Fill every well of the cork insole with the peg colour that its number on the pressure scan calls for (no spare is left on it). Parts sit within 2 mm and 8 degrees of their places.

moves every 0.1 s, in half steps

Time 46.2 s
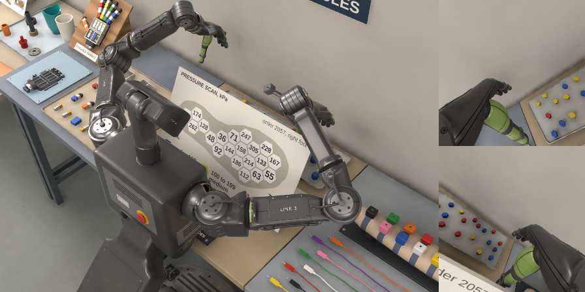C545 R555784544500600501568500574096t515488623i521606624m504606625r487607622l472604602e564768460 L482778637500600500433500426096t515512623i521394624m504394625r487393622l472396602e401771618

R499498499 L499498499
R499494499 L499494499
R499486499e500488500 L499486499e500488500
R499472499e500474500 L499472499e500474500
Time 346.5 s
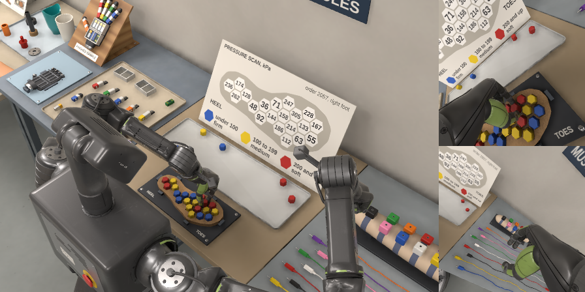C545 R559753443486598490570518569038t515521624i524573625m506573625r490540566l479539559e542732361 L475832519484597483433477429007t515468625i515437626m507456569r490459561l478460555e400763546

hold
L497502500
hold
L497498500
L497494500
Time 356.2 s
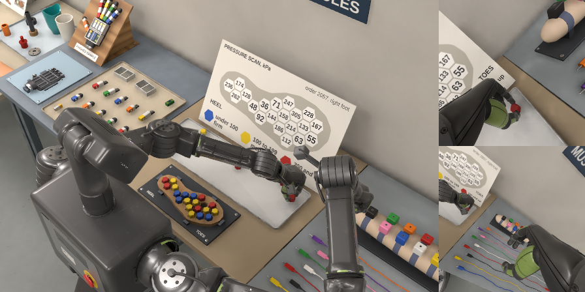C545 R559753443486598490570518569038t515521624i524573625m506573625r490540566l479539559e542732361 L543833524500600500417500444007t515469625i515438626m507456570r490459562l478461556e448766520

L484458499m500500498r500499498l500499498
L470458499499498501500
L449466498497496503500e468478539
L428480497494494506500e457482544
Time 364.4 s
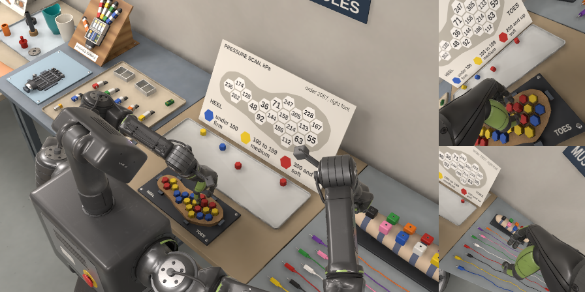C545 R559753443486598490570518569038t515521624i524573625m506573625r490540566l479539559e542732361 L475828519486598486434480428016t515474624i515432625m506456573r490460566l479461559e399761546

L469496478515500484500m500500501
L470498479514500486500
L481500488508500491500
L493504496503500497500
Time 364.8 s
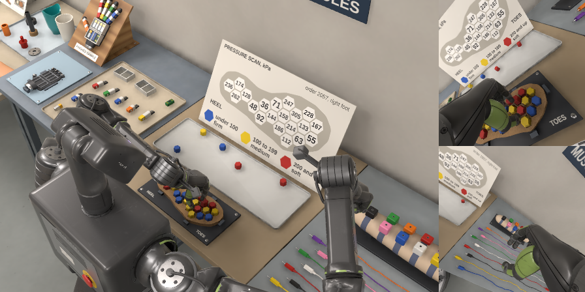C545 R558753443486598490570518569038t515521624i524573625m506573625r490540566l479539559e542732361 L470828515496600495432494427015t515474624i515432625m506456574r490460566l478461560e395763546

L500510500
L500514500
L497516500i500500501
L497518500
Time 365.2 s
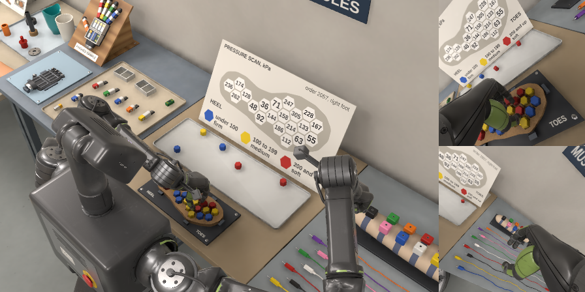C545 R559753443486598490570518569038t515521624i524573625m506573625r490540566l479539559e542732361 L470831515496600496432494427014t515474624i516436624m506456574r490460566l478461560e395765545

L499520501
L497522500i499495502
L494522500i499493502
L493522499i499491502
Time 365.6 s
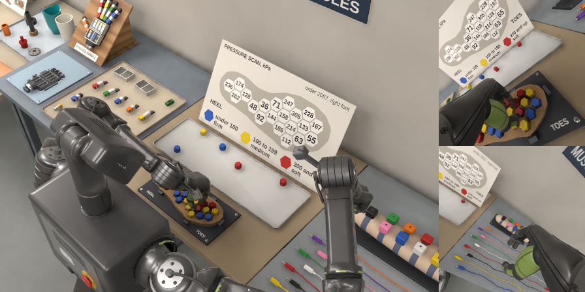C545 R558753443486598490570518569038t515521624i524573625m506573625r490540566l479539559e542732361 L471831516498600497432496427012t515474624i516439624m506456574r490460566l478461560e395765545

Li499489503
Li498487503
L493518496t500506500i499479503
L493498496t500518500i499463501
L492474500t500529500i499447496
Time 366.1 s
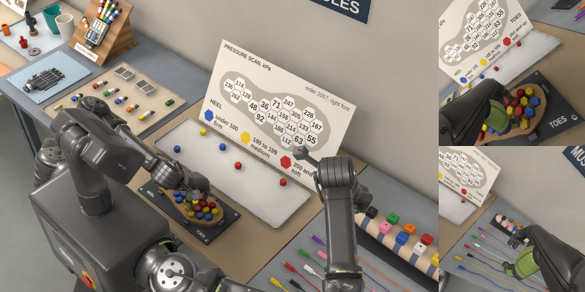C545 R558753443486598490570518569038t515521624i524573625m506573625r490540566l479539559e542732361 L470830515496600496432495427034t515485625i515416626m506456574r490460566l478461560e395765545

L492452514500500503500t500524500i502450490e490466510
L486436526501500499500t500516500i501489498e475454512
L476426538503500497500i500510504
L467424551503500497500i499516506
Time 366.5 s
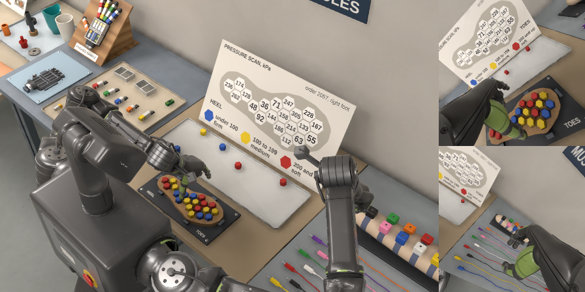C545 R559753443486598490570518569038t515521624i524573625m506573625r490540566l479539559e542732361 L467816522497600497432496427066t515506625i515394624m506456574r490460566l478461560e389757547

L461434566503500497500i499509503
L460448573503500497500i500504501
L463458570
L470468560503500497500
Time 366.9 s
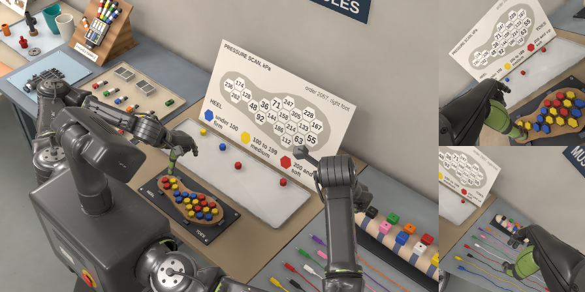C545 R558753443486598490570518569038t515521624i524573625m506573625r490540566l479539559e542732361 L459805537499600499432499427063t515506625i515401625m506456574r490460566l478461560e372749546

L477476544
L483484528
L492492511
hold
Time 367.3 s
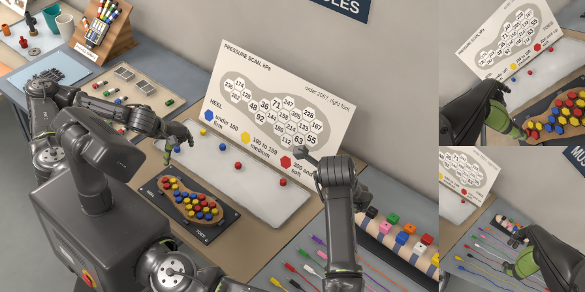C545 R558753443486598490570518569038t515521624i524573625m506573625r490540566l479539559e542732361 L456803543500600500432500427063t515506625i515401625m506456574r490460566l478461560e365747544

L499498499
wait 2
B506504502
B515511507
B526520512
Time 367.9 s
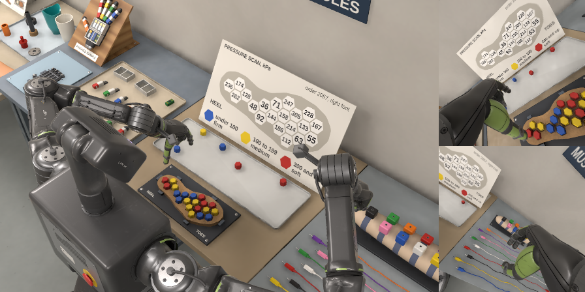C545 R559752445486598490570517570038t515521624i524573625m506573625r490540566l479539559e543732365 L456802545500600501433500426063t515506625i515401625m506456574r490460566l478461560e365747547

B535527516
L498506516 B543533519
B547536522
B549537522
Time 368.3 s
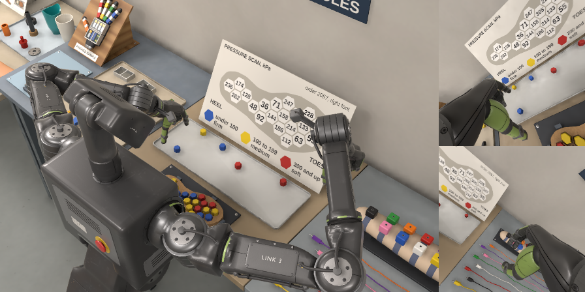C545 R559753473486598489566518573038t515521624i524573625m506573625r490540566l479539559e549731394 L452803567500600500437500423063t515506625i515401625m506456574r490460566l478461560e360747565

B548537522
B545535521
B540531519
B533525515
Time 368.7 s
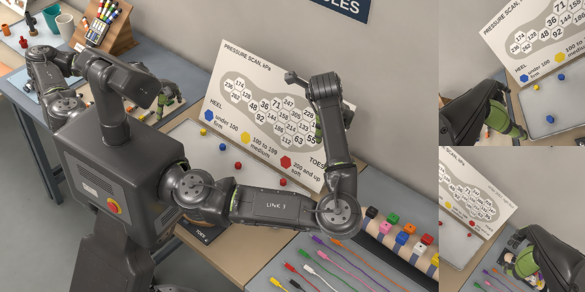C545 R559753511487598487561518577038t515521624i524573625m506573625r490540566l479539559e553732427 L444803597500600500442500418063t515506625i515401625m506456574r490460566l478461560e354747586

B523518511
B513510506
hold
hold
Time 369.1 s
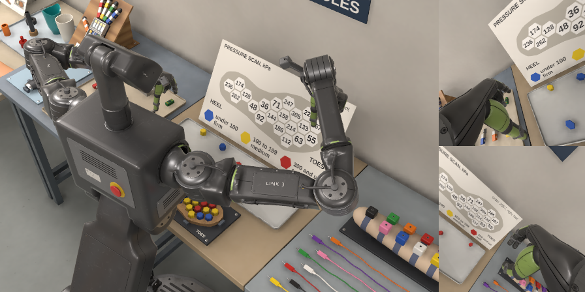C545 R557753523488598487559518579038t515521624i524573625m506573625r490540566l479539559e554732437 L441803606500600499444500417063t515506625i515401625m506456574r490460566l478461560e351746593

hold
hold
hold
hold
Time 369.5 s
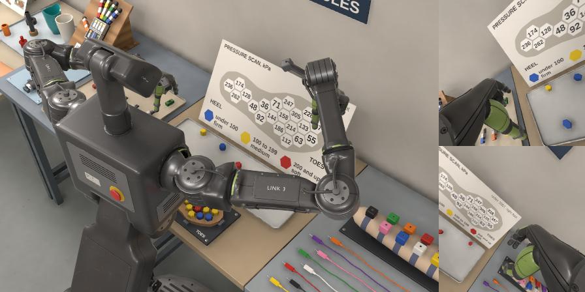C545 R558753521487598488559518579038t515521624i524573625m506573625r490540566l479539559e554732438 L442803605500600500444500417063t515506625i515401625m506456574r490460566l478461560e351747593

hold
hold
hold
hold
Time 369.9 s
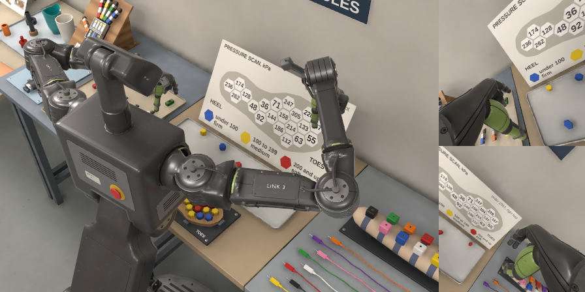C545 R558753522487598487559518579038t515521624i524573625m506573625r490540566l479539559e554732438 L442803605500600500444500417063t515506625i515401625m506456574r490460566l478461560e351747593

R495498514t500498500i500502500m500502500 L502500493500504500500
R493500530 L506502485500510500500
R489502551500502500500 L511504474500518500500
R483502568499504498500 L516506465500526500500
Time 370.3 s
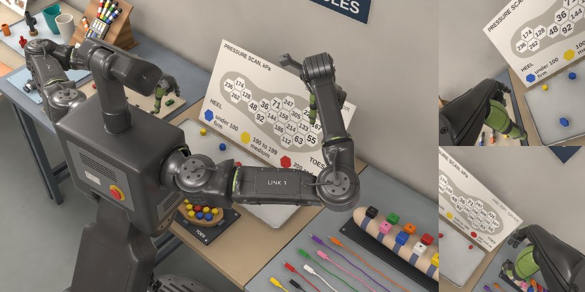C545 R557753528487598488560518578041t515519624i524575625m506575625r490540566l479539559e555730444 L443803602500600500438500422063t515506625i515401625m506456574r490460566l478461560e352747593

R477500585499504498500 L522506456500532500500
R475500599502504499500 L524506449499536498500
R474502605502504499500 L525508446499536498500
R474502605500504497500 L523508445500536500500
